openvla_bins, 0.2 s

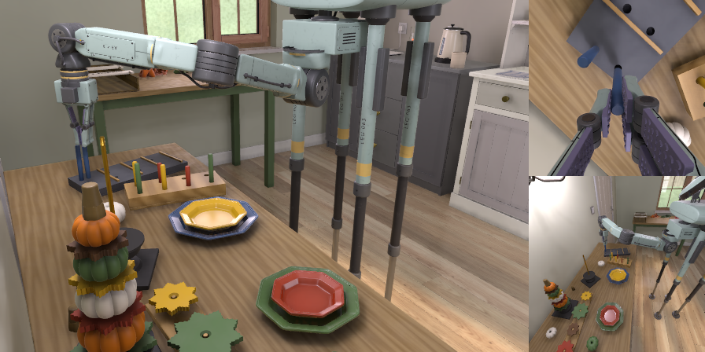R -463 -97 1137, -2 93 36, 100 4 -6, 9. Base. Camera 499, 0 -92 -38

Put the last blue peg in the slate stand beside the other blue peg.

128 133 129 128 128 128 0 128 128 128
